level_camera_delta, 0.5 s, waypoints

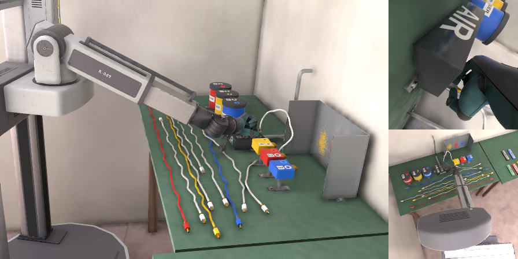R 302 656 1602, 97 25 2, -2 0 100, 0, tips 16 39 104, 19 58 103, 7 32 68, -8 28 62, -18 31 55. Base. Camera 1518, 2 38 93, 100 -5 0

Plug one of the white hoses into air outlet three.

R504485501500500499500t502504497i501494498m500500499r499500500l501501501 B500500500
